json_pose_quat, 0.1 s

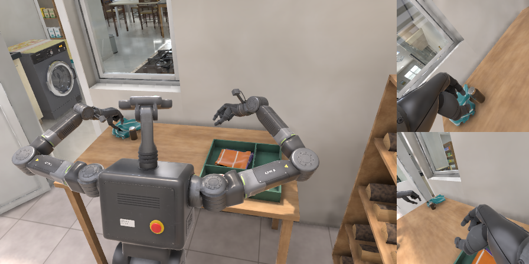R 532 -164 970, -23 71 -66, 95 32 2, 17, tips 15 24 124, 15 70 125, 7 43 74, -10 40 66, -21 39 59. L 573 362 892, 31 -9 -95, -85 43 -31, 12, tips 15 -28 125, 16 -65 125, 6 -44 74, -10 -40 66, -22 -39 60. Base. Camera -551 -347 1605, 82 21 -53, 20 -98 -6
{"right": {"position": [0.532, -0.164, 0.970], "rotation": [0.330, -0.527, -0.743, -0.247], "gripper": 0.017, "thumb": [0.015, 0.024, 0.124], "index": [0.015, 0.070, 0.125], "middle": [0.007, 0.043, 0.074], "ring": [-0.010, 0.040, 0.066], "little": [-0.021, 0.039, 0.059]}, "left": {"position": [0.573, 0.362, 0.892], "rotation": [0.109, -0.523, 0.837, -0.120], "gripper": 0.012, "thumb": [0.015, -0.028, 0.125], "index": [0.016, -0.065, 0.125], "middle": [0.006, -0.044, 0.074], "ring": [-0.010, -0.040, 0.066], "little": [-0.022, -0.039, 0.060]}, "base": [0.000, 0.000, 0.000]}

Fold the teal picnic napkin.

{"right": {"position": [0.532, -0.160, 0.972], "rotation": [0.339, -0.543, -0.725, -0.254], "index": [0.015, 0.069, 0.125], "middle": [0.006, 0.043, 0.074]}, "left": {"position": [0.583, 0.382, 0.878], "rotation": [0.107, -0.549, 0.819, -0.127], "thumb": [0.014, -0.027, 0.125], "little": [-0.021, -0.039, 0.060]}}
